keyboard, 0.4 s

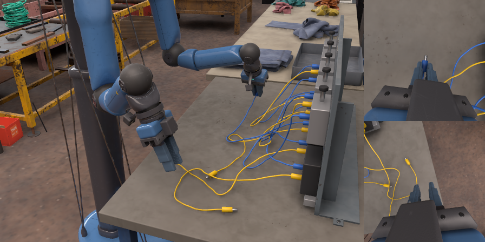R -42 510 766, 34 93 -17, -45 0 -89, 24. L 290 608 1417, 25 88 41, 85 0 -52, 13. Base. Camera 681, -2 46 89, 100 4 0

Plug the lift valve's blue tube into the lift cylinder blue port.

L> d51 r49 w6 e24 x13
